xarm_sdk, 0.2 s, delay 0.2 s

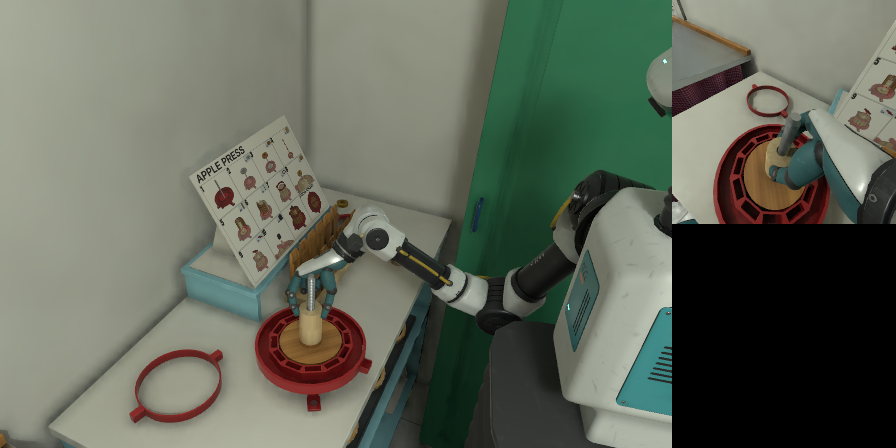R 500 -220 997, -3 44 -90, 100 7 0, 39, tips 15 18 124, 24 73 125, 6 72 125, -9 40 61, -19 36 57. Base. Camera 282 537 1727, 18 -82 -55, -97 -24 3
arm.set_servo_cartesian([500.1, -219.8, 997.2, -180.0, -26.1, 94.1])
arm.set_gripper_position(347)
arm.move_thumb(15.3, 18.2, 124.1)
arm.move_index(23.6, 72.6, 125.2)
arm.move_middle(5.7, 72.1, 125.3)
arm.move_ring(-9.4, 40.2, 61.3)
arm.move_little(-19.5, 36.4, 57.1)
base.move(0.0, 0.0, 0.0)

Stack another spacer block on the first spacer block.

arm.set_servo_cartesian([500.2, -219.6, 997.3, -180.0, -26.2, 94.1])
arm.set_gripper_position(508)
arm.move_thumb(15.2, 6.8, 124.3)
arm.move_index(23.8, 85.2, 125.3)
arm.move_middle(5.7, 85.8, 125.4)
arm.move_ring(-9.4, 40.2, 62.2)
arm.move_little(-19.6, 37.2, 57.1)
base.move(0.1, 0.0, 0.0)
